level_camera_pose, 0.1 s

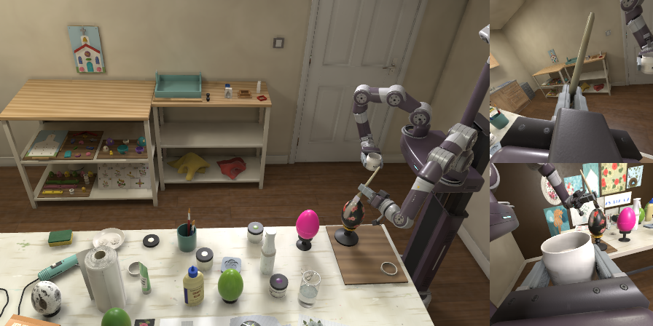R 723 1209 1665, -8 3 -100, -100 -1 8, 73. L 567 1101 1338, -52 0 86, 74 51 45, 10. Base. Camera 1407, 3 59 80, 100 -5 0
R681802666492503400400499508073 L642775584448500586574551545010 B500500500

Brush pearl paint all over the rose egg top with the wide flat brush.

R681802666492503400400499508063 L644773586447500585569558543000
